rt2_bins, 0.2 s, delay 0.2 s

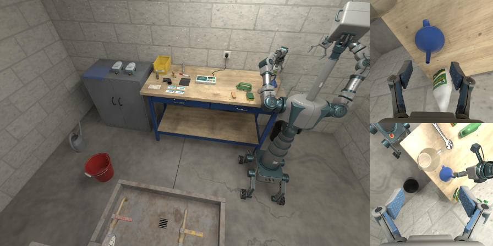R 475 -124 1324, -1 36 -93, 61 74 28, 96. L 639 51 1085, 16 -11 -98, 46 89 -2, 70. Base. Camera -1052 698 1954, 69 12 -72, 16 -99 -1

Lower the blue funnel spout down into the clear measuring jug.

0 129 143 125 141 140 105 0 135 122 106 128 126 124 69 128 128 128
